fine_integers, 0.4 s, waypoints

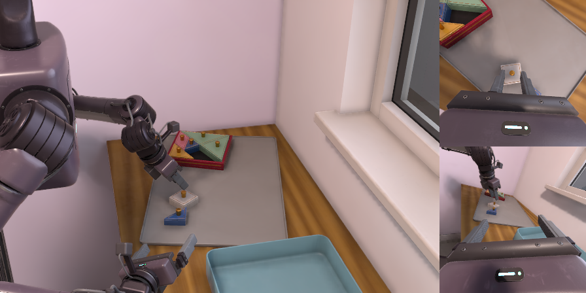R 297 -158 153, 54 84 -7, 78 -46 43, 110. L 391 188 83, 52 19 -83, 35 -94 0, 33. Base. Camera 137 -1140 959, 23 84 -49, 97 -26 1
29651,-15810,15339,-15416,-13668,-18446,11000,39140,18845,8310,-28686,-5155,-8680,3317,0,0,0

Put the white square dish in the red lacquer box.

29657,-15814,15336,-15408,-13675,-18458,11000,38705,18833,8005,-28714,-5156,-8640,3317,-2,7,-1
